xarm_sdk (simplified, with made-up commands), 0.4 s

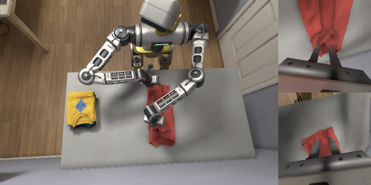R 273 -12 881, 2 57 -82, 16 81 57, 31. L 541 -44 904, 24 25 -94, 29 90 31, 31. Base. Camera 594 -195 1902, -26 6 -96, 8 100 4
right.set_servo_cartesian([273.2, -12.2, 881.3, 145.4, -4.6, 171.7])
right.set_gripper_position(237)
left.set_servo_cartesian([540.7, -44.0, 903.6, 161.5, 8.5, 159.3])
left.set_gripper_position(239)
base.move(0.0, 0.0, 0.0)

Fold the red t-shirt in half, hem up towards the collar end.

right.set_servo_cartesian([274.0, -21.0, 885.2, 145.8, -7.3, 167.8])
left.set_servo_cartesian([536.7, -17.4, 910.2, 165.1, 9.3, 166.0])
base.move(-0.1, 0.0, 0.0)
